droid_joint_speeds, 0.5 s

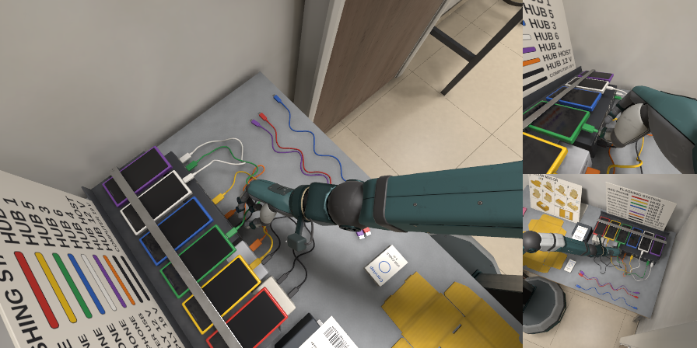R joints -37 72 69 -13 54, 646 494 147, 3 64 -77, 100 -6 -1, 3, tips 15 34 124, 16 60 125, 6 44 74. Torso joints 814. Base. Camera 538 502 719, 27 -16 -95, -64 -77 -5

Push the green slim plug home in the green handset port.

[-0.01, 0.01, -0.01, 0.00, 0.00, 0.94, 0.000, 0.000, 0.000, 0.000, 0.000, 0.000, 0.000, 0.000, 0.000, 0.000, 0.000, 0.000, 0.000]
